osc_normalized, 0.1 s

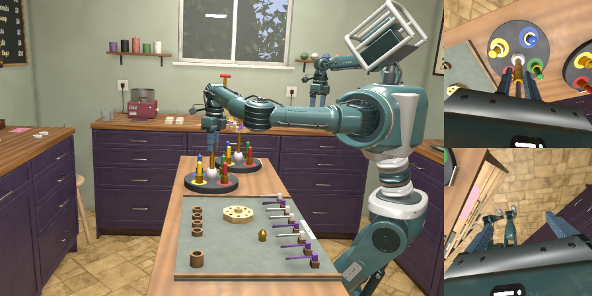R 383 -291 1139, 0 0 -100, 0 -100 0, 110. L 552 291 1029, 1 1 -100, 13 -99 -1, 25. Base. Camera -249 1377 1368, 56 -80 -24, -81 -58 4

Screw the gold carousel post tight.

[0.000, 0.000, 0.000, 0.000, 0.000, 0.000, -1.00, 0.000, -0.003, -0.003, 0.002, -0.006, 0.322, 0.54, 0.000, 0.000, 0.000]
